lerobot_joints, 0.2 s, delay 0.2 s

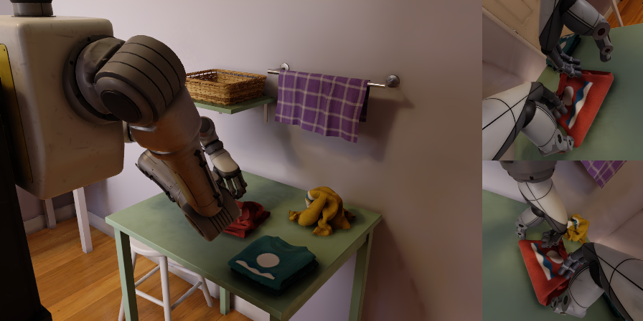R joints 33 -2 -66 85 -5 -114 112, 519 61 75, 0 0 -100, 71 -71 0, 44, tips 14 21 134, 24 81 135, 7 81 135, -11 81 131. L joints 40 28 -46 84 71 -64 -66, 646 85 60, 23 0 -97, 21 98 5, 43, tips 14 -21 134, 25 -80 136, 6 -80 135, -11 -81 131. Torso joints 820. Base. Camera -283 -734 662, 72 59 -36, 64 -77 0
{"right_j1.pos": 33.0, "right_j2.pos": -2.1, "right_j3.pos": -65.7, "right_j4.pos": 84.8, "right_j5.pos": -5.4, "right_j6.pos": -114.3, "right_j7.pos": 112.2, "right_grip.pos": 42, "right_thumb_x.pos": 13.7, "right_thumb_y.pos": 20.9, "right_thumb_z.pos": 133.9, "right_index_x.pos": 24.5, "right_index_y.pos": 80.5, "right_index_z.pos": 135.1, "right_middle_x.pos": 6.6, "right_middle_y.pos": 80.9, "right_middle_z.pos": 135.3, "right_ring_x.pos": -11.2, "right_ring_y.pos": 81.0, "right_ring_z.pos": 131.4, "left_j1.pos": 39.7, "left_j2.pos": 28.3, "left_j3.pos": -45.7, "left_j4.pos": 83.8, "left_j5.pos": 71.4, "left_j6.pos": -64.4, "left_j7.pos": -65.7, "left_grip.pos": 41, "left_thumb_x.pos": 13.7, "left_thumb_y.pos": -21.3, "left_thumb_z.pos": 134.4, "left_index_x.pos": 24.8, "left_index_y.pos": -80.5, "left_index_z.pos": 135.6, "left_middle_x.pos": 6.5, "left_middle_y.pos": -80.4, "left_middle_z.pos": 135.3, "left_ring_x.pos": -11.2, "left_ring_y.pos": -81.1, "left_ring_z.pos": 131.1, "t1.pos": 820.3, "forward.pos": 0.0, "left.pos": 0.0, "turn_left.pos": 0.0}

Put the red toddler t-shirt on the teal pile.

{"right_j1.pos": 37.1, "right_j2.pos": -4.9, "right_j3.pos": -66.6, "right_j4.pos": 76.3, "right_j5.pos": 0.9, "right_j6.pos": -115.0, "right_j7.pos": 123.2, "right_grip.pos": 42, "right_thumb_x.pos": 13.9, "right_thumb_y.pos": 21.2, "right_thumb_z.pos": 133.9, "right_index_x.pos": 24.5, "right_index_y.pos": 80.1, "right_index_z.pos": 135.0, "right_middle_x.pos": 6.4, "right_middle_y.pos": 80.3, "right_middle_z.pos": 134.9, "right_ring_x.pos": -11.2, "right_ring_y.pos": 80.9, "right_ring_z.pos": 131.4, "left_j1.pos": 40.7, "left_j2.pos": 28.5, "left_j3.pos": -45.8, "left_j4.pos": 81.7, "left_j5.pos": 73.8, "left_j6.pos": -66.0, "left_j7.pos": -68.5, "left_grip.pos": 41, "left_thumb_x.pos": 14.3, "left_thumb_y.pos": -21.4, "left_thumb_z.pos": 134.5, "left_index_x.pos": 24.8, "left_index_y.pos": -80.5, "left_index_z.pos": 135.6, "left_middle_x.pos": 6.5, "left_middle_y.pos": -79.9, "left_middle_z.pos": 135.9, "left_ring_x.pos": -11.2, "left_ring_y.pos": -81.2, "left_ring_z.pos": 131.1, "t1.pos": 820.4, "forward.pos": 0.0, "left.pos": 0.0, "turn_left.pos": 0.0}
